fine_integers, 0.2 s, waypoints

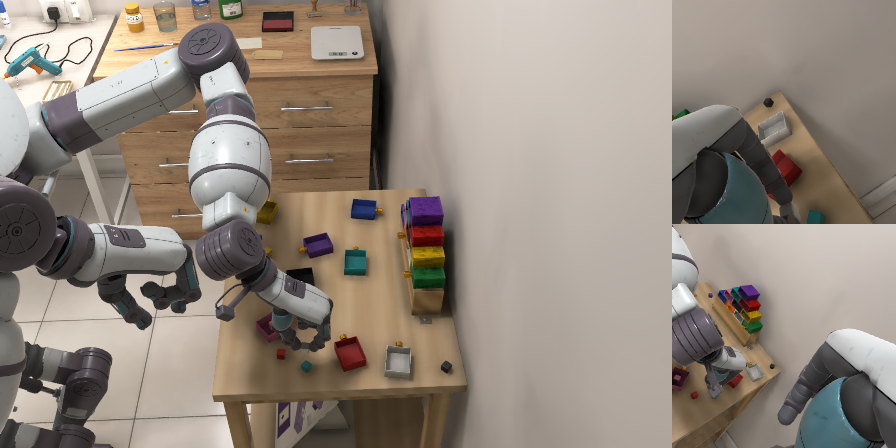R 545 -315 1208, 0 1 -100, 91 42 0, 11, tips 21 35 153, 23 80 154, 9 54 92. L 713 -126 866, -1 1 -100, -100 6 1, 2, tips 21 -42 152, 24 -74 154, 9 -55 81. Base. Camera 744 -831 1834, 3 72 -69, 100 -5 -1
54480,-31516,120785,-16942,-26447,-90,1135,2141,3540,15307,2330,8031,15430,890,5400,9248,71271,-12645,86636,-21553,22800,250,246,2138,-4165,15248,2409,-7430,15443,876,-5472,8140,0,0,0

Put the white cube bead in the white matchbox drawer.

54447,-31512,120781,-16812,-26461,-112,1171,2154,3501,15307,2324,8050,15430,889,5401,9218,76647,-13111,86557,-17741,25916,57,0,2233,-4472,15189,2462,-7092,15363,869,-5371,8255,-4,-21,-8
